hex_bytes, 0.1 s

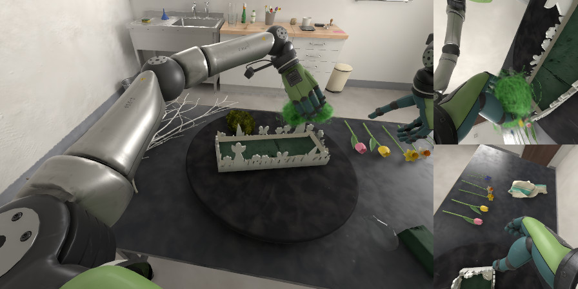R 481 321 422, -23 89 40, 88 36 -30, 78, tips 15 0 125, 21 93 126, 4 93 125, -13 94 122, -27 95 107. L 274 323 493, 63 77 10, -2 -11 99, 47, tips 16 -10 125, 21 -73 126, 4 -72 125, -13 -68 122, -28 -68 109. Camera 556, 0 69 72, 100 0 0

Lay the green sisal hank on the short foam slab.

8008008008008008003028008008008008008008008008008008008008008008008607F08768337EE850AB4800800800800800800800800800800800800800800800
